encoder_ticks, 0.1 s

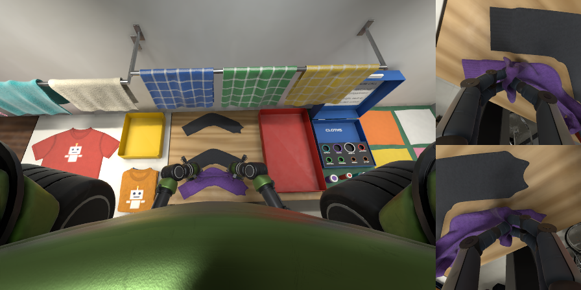R joints -21 -28 103 36 -50 118, 277 -95 82, 0 0 -100, -42 -91 0, 0, tips 0 -5 141, 12 7 143, -12 7 144. L joints -12 -31 105 37 -51 115, 272 127 82, 0 1 -100, 51 -86 -1, 0, tips 0 7 143, 12 -8 145, -12 -8 145. Torso joints 816. Base. Head 0 69. Camera 86 0 1016, 36 0 -93, 0 -100 0
1814,1730,3222,2453,1474,3395,0,0,-5,141,12,7,143,-12,7,144,1909,1700,3238,2469,1466,3354,0,0,7,143,12,-8,145,-12,-8,145,816,0,0,2048,2048,2830

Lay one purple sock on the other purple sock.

1797,1720,3199,2465,1512,3386,0,0,14,129,12,-9,136,-12,-7,137,1896,1689,3215,2483,1501,3338,0,0,-4,138,12,1,142,-12,1,141,816,0,0,2048,2050,2828
